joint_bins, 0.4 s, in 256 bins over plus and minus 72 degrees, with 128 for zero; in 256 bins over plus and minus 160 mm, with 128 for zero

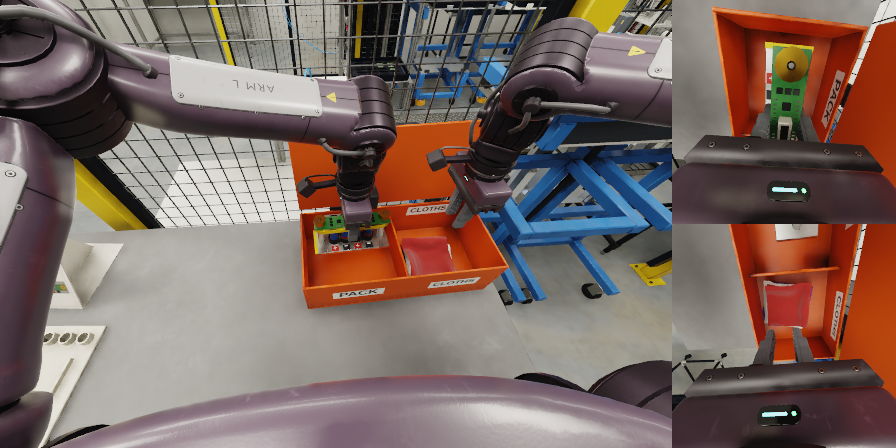R joints 138 57 -130 117 -80 22 52, 425 -284 232, 0 0 -100, 100 3 0, 25. L joints 115 -3 -112 86 -68 26 91, 450 -75 182, 0 0 -100, 100 3 0, 31. Torso joints 775. Base. Head -6 53. Camera 131 -11 628, 60 -6 -80, -10 -100 0

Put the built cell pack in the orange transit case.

128 128 128 128 128 128 128 58 119 125 123 125 133 120 128 0 128 128 128 128 128 128
